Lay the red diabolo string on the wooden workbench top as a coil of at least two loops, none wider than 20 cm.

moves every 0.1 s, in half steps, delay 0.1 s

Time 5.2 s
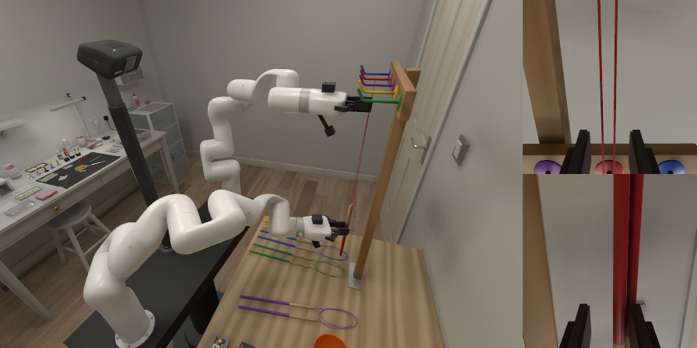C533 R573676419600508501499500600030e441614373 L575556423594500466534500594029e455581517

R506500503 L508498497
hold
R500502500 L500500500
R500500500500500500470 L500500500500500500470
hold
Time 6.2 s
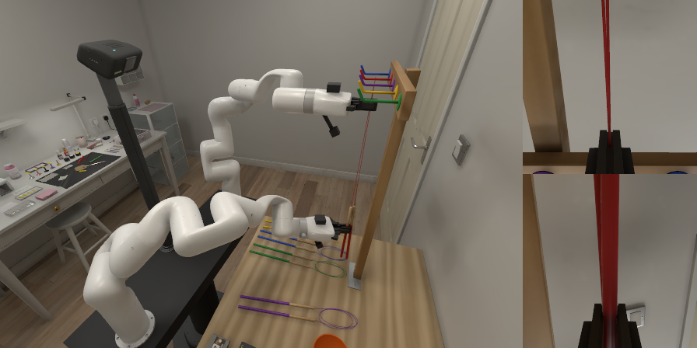C533 R575677419600508501499500600008e442616373 L577556422594500466534500594000e456580514

hold
hold
hold
hold
hold
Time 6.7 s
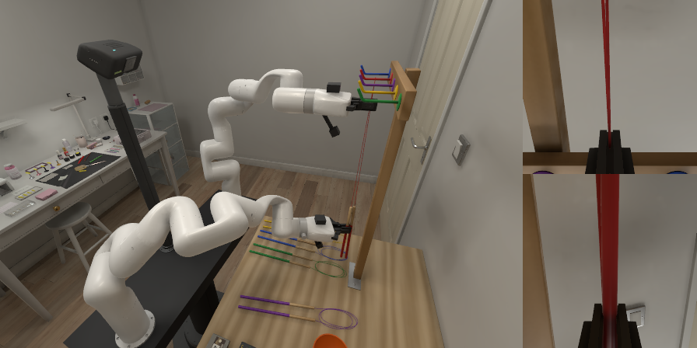C533 R575677419600508501499500600008e442616373 L577556422594500466534500594000e456580514

hold
hold
hold
hold
hold
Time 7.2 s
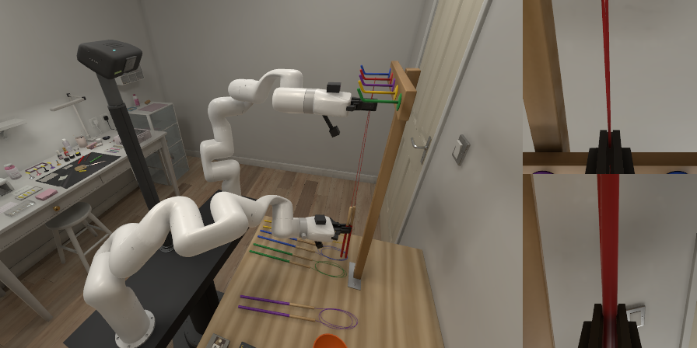C533 R575677419600508501499500600008e442616373 L577556422594500466534500594000e456580514

R488496498 L492498503
R474492497500502500500 L481496508
R452482496500504502500 L464490513
R438474494499504504500 L454488516
R429458487499506504500 L447476517
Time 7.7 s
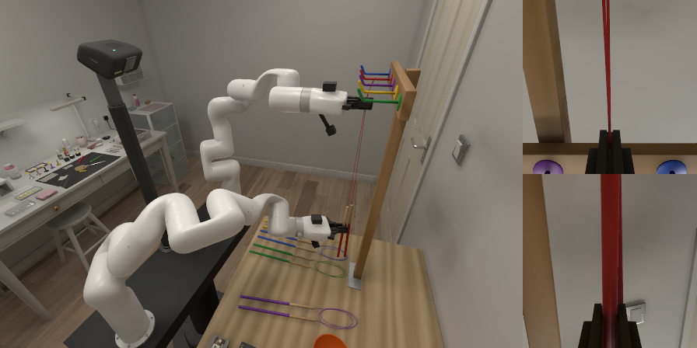C533 R570675418600509500500500600008e439611372 L573555423594500466534500594000e455581518

R432448483501508504500 L452464516
R436430477501510506500 L458446515e496510528
R441416476501510508500 L462430511e504506517
R447404473501510508500 L468418510e505502505
R452406469501510508500 L471414508e507498495
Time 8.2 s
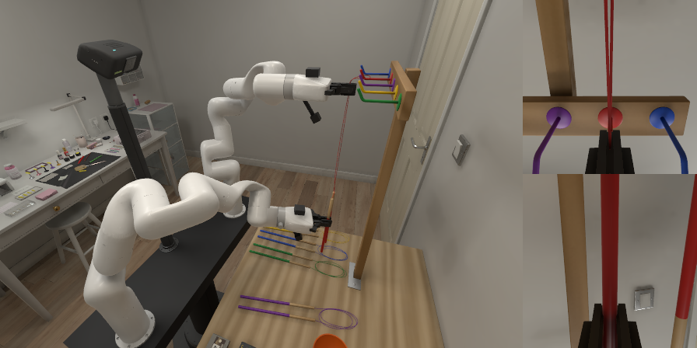C533 R553659414599513494506499600008e423594368 L561543427594500466534500594000e452584526

R456404466501512508500 L468410510e509496491
R458404468501512508500 L464416509
R461418471501508508500 L460436509500502500500
R467432471499506506500 L457462504500504500500
R474450470499506504500 L452488500500508498500
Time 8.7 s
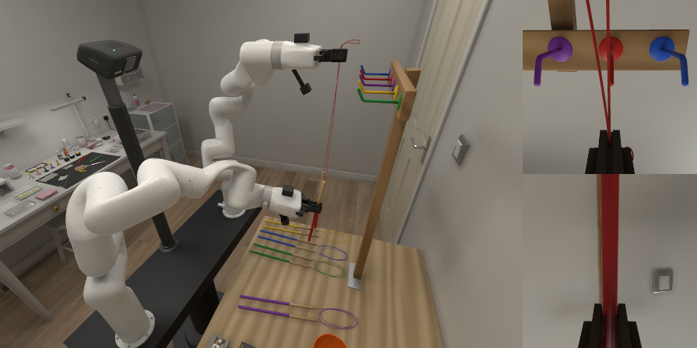C533 R540636406597520486514499599008e405583360 L552522430594501465535500594000e454583525

R478460471 L450506497498510498500
R479468473502504502500 L450518495500510500500
R479470473 L450520493500510500500
R479468473500504502500 L448518493500510500500
R480468471 L448518497500510500500
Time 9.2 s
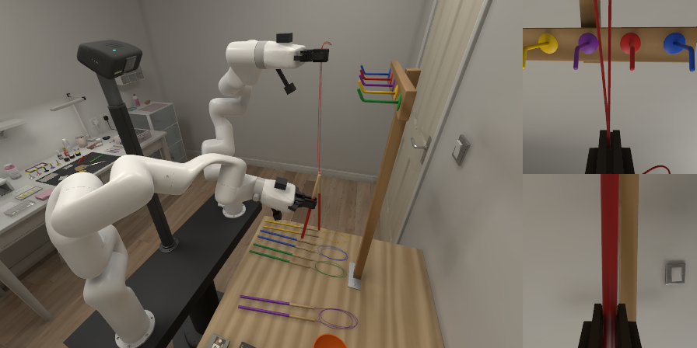C533 R534625399596522483518499598008e395580356 L540523429591500457543500591000e451586532

R479470473499502504500 L448520497500510502500e500518534
R477470473499502504500 L440522496500510502500
R479466473502504502500 L428524497500512500500
R479472473502504502500 L417524499500510500500
R479468473 L411528502502510500500
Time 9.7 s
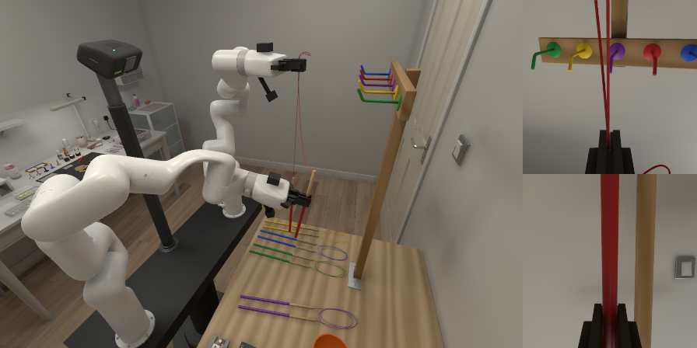C533 R528617392595525480520500598008e386579353 L524529428586499449551500586000e449591541

R477468473500502502500 L405528500502510500500
R479470473499504504500 L405528500500510500500
R479470473 L407528500500510502500e498526530
R479468473500504502500 L407526502500512502500
R479470473 L411526500502512502500
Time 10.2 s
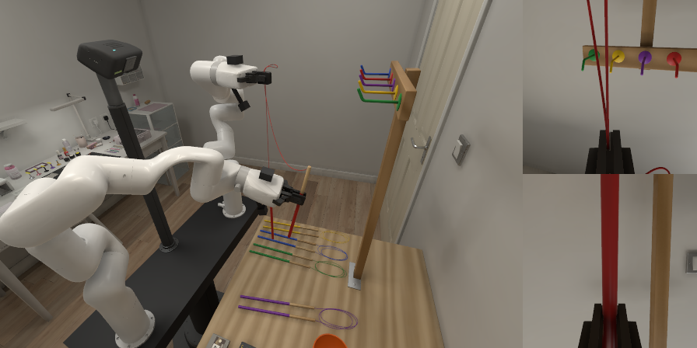C533 R523609385594526478523500597008e377579350 L500536429581499441559500581000e446599550

R479468475502502502500 L415528499502510500500
R477468473502502502500 L426530496500510500500
R479468473500504502500 L440530496500510500500
R479472473500504502500 L450526495500510500500
R477468473 L451528491502510500500
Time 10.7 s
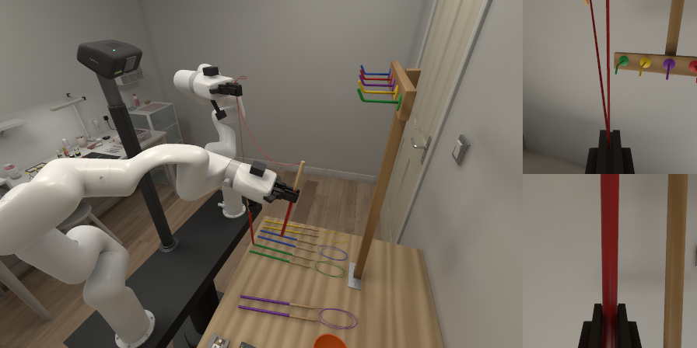C533 R517601378593528475526500597008e369580347 L479543429575499434566500575000e446604556

R477468473499502504500 L452528494502512502500
R479470475499502504500 L452528494500512500500
R481470475502504502500e480506481 L456528494500510500500
R481472475 L457526492500510500500
R483474480500502502500 L462522495500508502500
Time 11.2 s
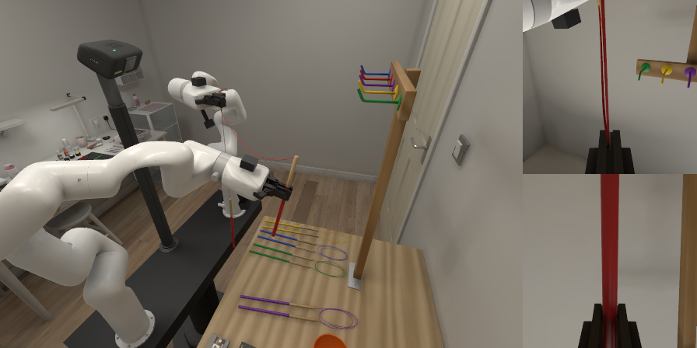C533 R511593371592530473528500596008e363582343 L467551427568500427573500568000e447608559

R490484487500502502500 L476514499500506500500
R495492493 L486508496
hold
hold
L500500500
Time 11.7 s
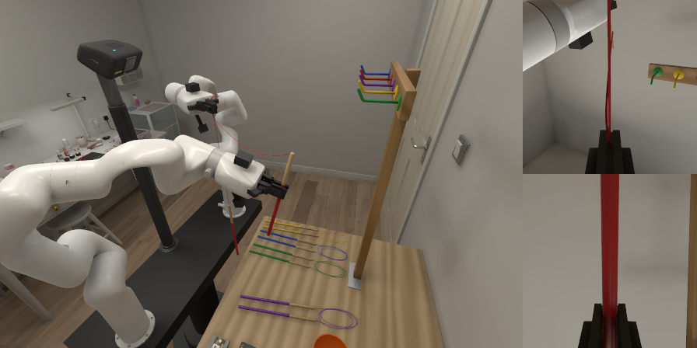C533 R509589368591531472529500596008e360583341 L461554427565500424576500565000e448609560

R500500500
hold
hold
hold
hold
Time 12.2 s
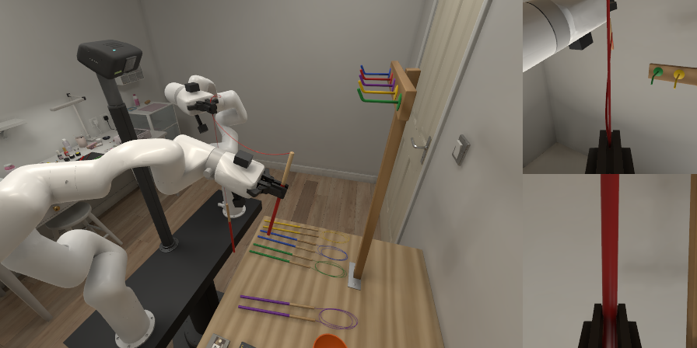C533 R509589368591531472529500596008e360583341 L461554427565500424576500565000e448609560

hold
hold
hold
hold
hold
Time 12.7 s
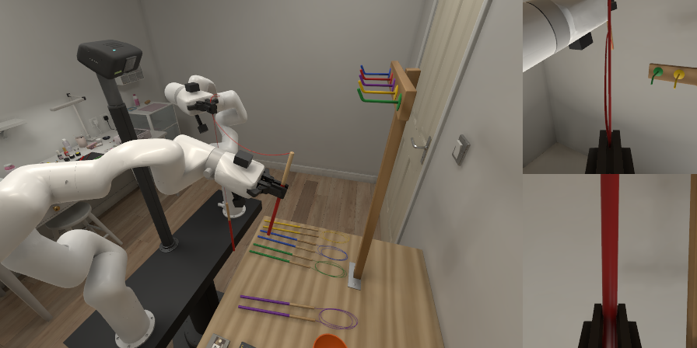C533 R509589368591531472529500596008e360583341 L461554427565500424576500565000e448609560

hold
hold
hold
hold
hold
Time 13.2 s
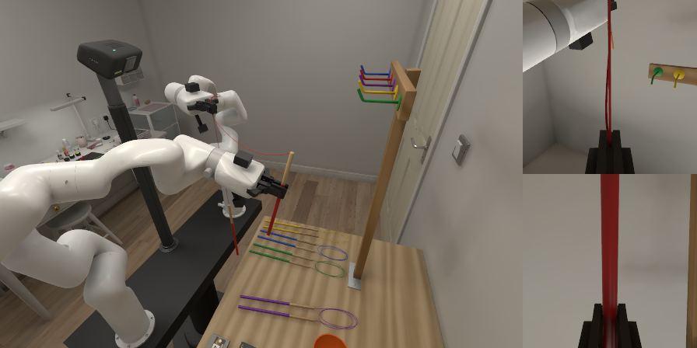C533 R509589368591531472529500596008e360583341 L461554427565500424576500565000e448609560

hold
hold
hold
hold
hold
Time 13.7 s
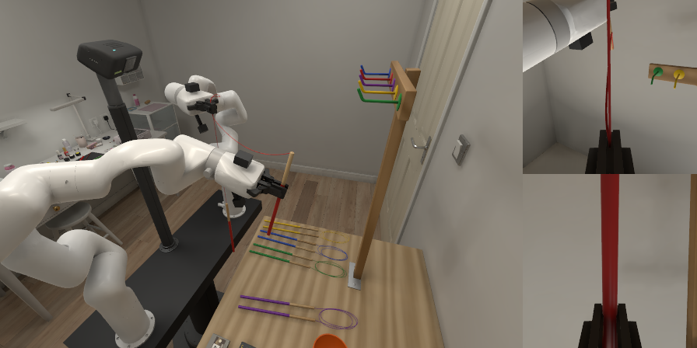C533 R509589368591531472529500596008e360583341 L461554427565500424576500565000e448609560

hold
hold
hold
hold
hold
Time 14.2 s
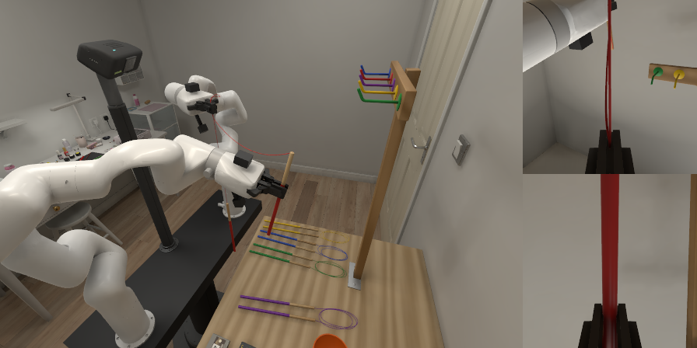C533 R509589368591531472529500596008e360583341 L461554427565500424576500565000e448609560

hold
hold
hold
hold
hold
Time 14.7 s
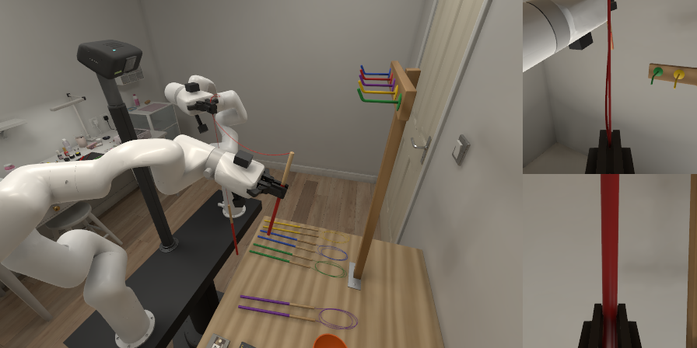C533 R509589368591531472529500596008e360583341 L461554427565500424576500565000e448609560

hold
hold
hold
hold
hold
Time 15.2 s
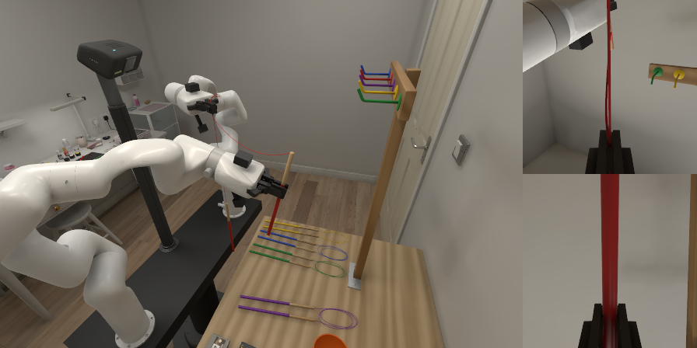C533 R509589368591531472529500596008e360583341 L461554427565500424576500565000e448609560

hold
hold
hold
hold
hold
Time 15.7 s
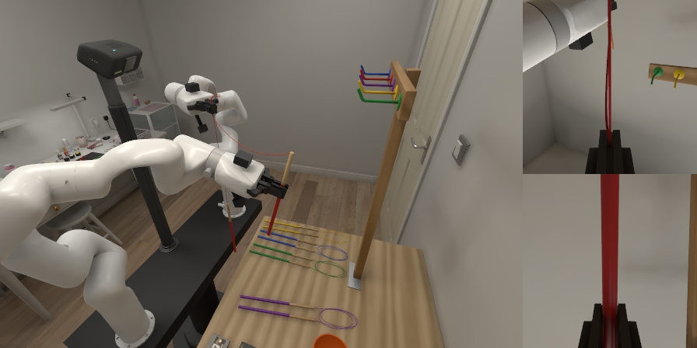C533 R509589368591531472529500596008e360583341 L461554427565500424576500565000e448609560

hold
hold
hold
hold
hold
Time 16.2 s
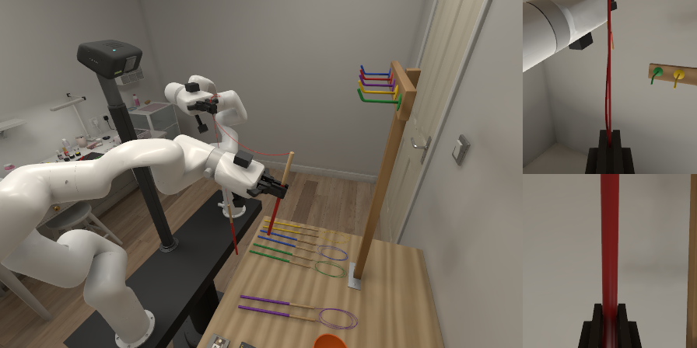C533 R509589368591531472529500596008e360583341 L461554427565500424576500565000e448609560

hold
hold
hold
hold
hold
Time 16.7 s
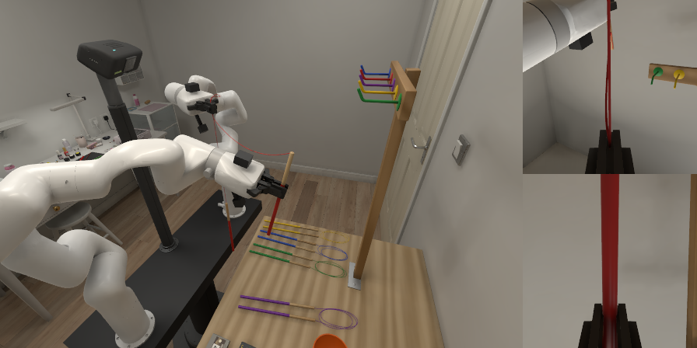C533 R509589368591531472529500596008e360583341 L461554427565500424576500565000e448609560

hold
hold
hold
R500498500 L515504496
R502496502 L534510490
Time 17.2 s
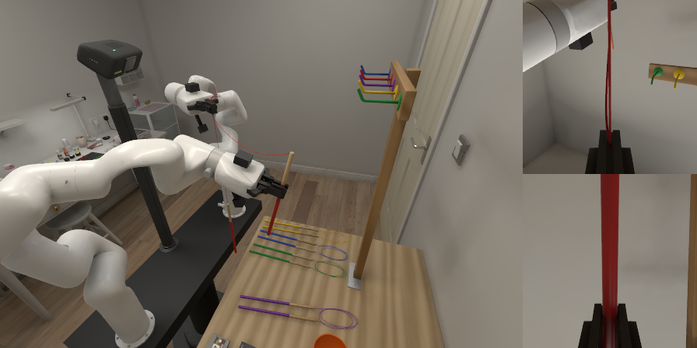C533 R509589368591531472529500596008e360583341 L461554427565500424576500565000e448609560

R505490505 L565520482
R507488507500498502500 L584526477e516500500
R509486507 L600532473
R511486506500498502500 L605534469
R509484507 L605532469500502500500
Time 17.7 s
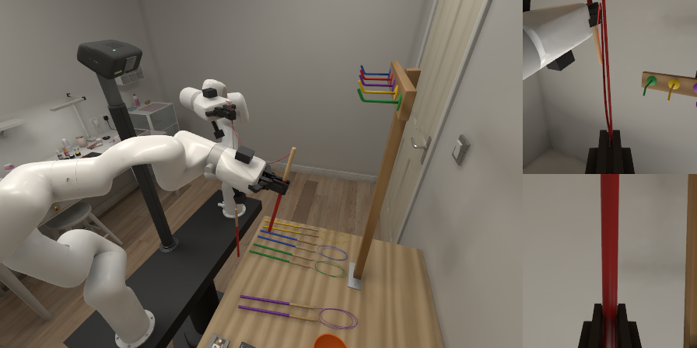C533 R510587369591532473529500596008e362582342 L478559422565500424576500565000e450609559

R507482507502498500500 L607530472
R509486507502498502500 L603536471e509472475
R509486507 L601540469e514468472
R509484507500498502500 L601548471e516466468
R507484509 L594554472e523466465
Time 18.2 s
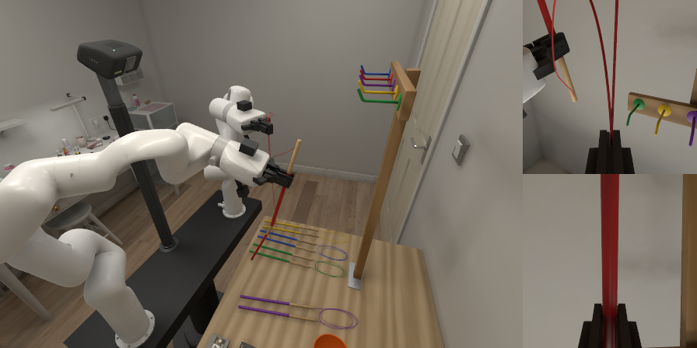C533 R512583371591533474527500596008e365581342 L505568413565500424576500565000e452602554

R509484507 L590564474e534472468
R511490510 L586570475e550480472
R511494511500498500500 L582576476e561490478
R510498513 L575584480e569500483
R510504513 L565588480e570508489
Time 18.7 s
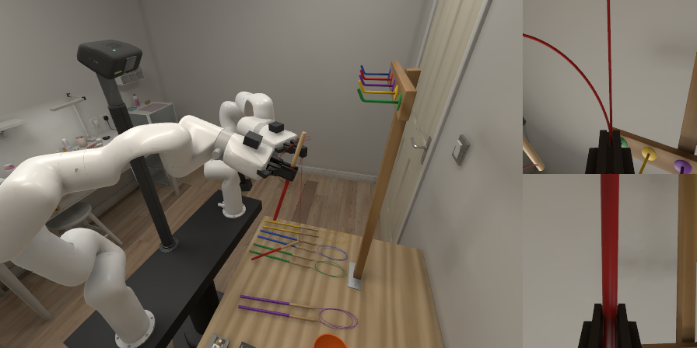C533 R515579373591534475526501597008e368580343 L529585406565500424576500565000e463596546

R510506515 L559594482e570516491
R510506515 L550596484e566520493
R512508516 L544600488e561524494
R512508516 L536600491e555526495
R510506515 L527598492e549526494
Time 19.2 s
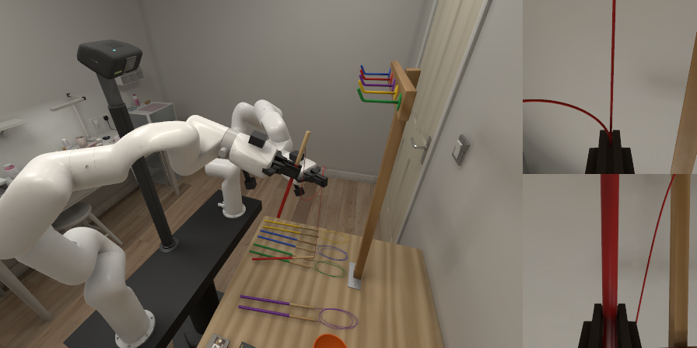C533 R518581377591534476526501597008e371580345 L544610402564500424576500564000e480600543

R512510516 L519584496e539524497
R512508516 L512568498500500500540e529518496
R510506515 L506546499500500500540e519512496
R510502515 L502528500500500500540e510508499
R510484519502498498500 L491514509504502503540e491500507
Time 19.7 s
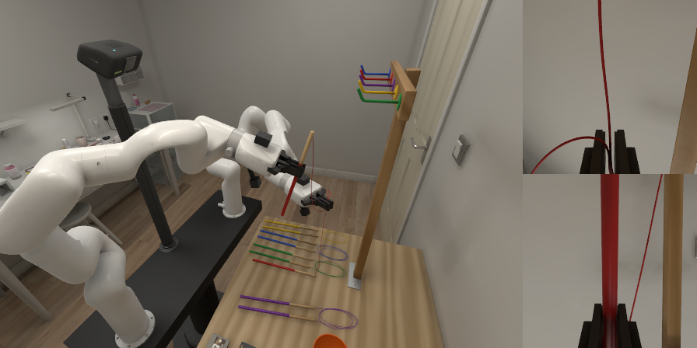C533 R521583381591534476526501597008e375579347 L548630400564500423577500564013e490606542

R509462523504494499500 L481508522511504506540e472492516
R507436527504490497500 L466506542519508507538
R506416529506488497500 L456510557527512510500
R506404531507486495500 L462510562531516512500
R506402531507486495500 L477510555533516512500
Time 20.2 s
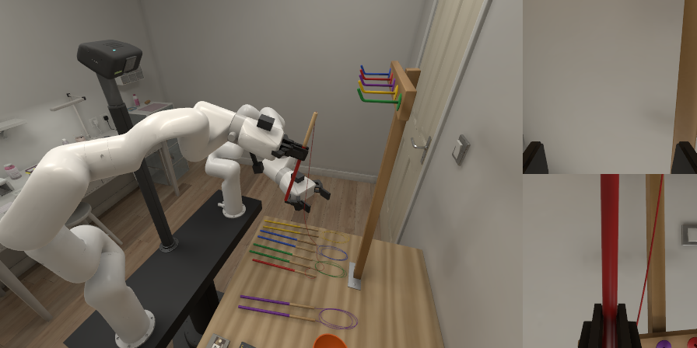C533 R523571387593533482520497598008e379579348 L542633408560512421580495560089e480603547

R508404531507486495500 L497512552535518513500
R506402533507486493500 L504512547534518515500
R508400531507486493500 L514510546534518515500
R506406531505486493500 L512512544534518515500
R507414527505488495500 L516512545535518513500
